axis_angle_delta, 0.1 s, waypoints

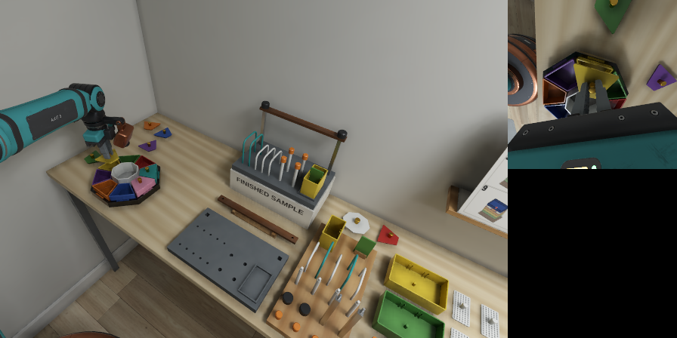R 735 70 102, 0 0 -100, 100 6 0, 13. Base. Camera 45 -512 764, 73 5 -68, 13 -99 7

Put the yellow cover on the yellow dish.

position: -0.1 0.2 -0.2; rotation: 0.53 0.10 0.84 0.5; gripper: 0.0
base: 0.0 0.0 0.0
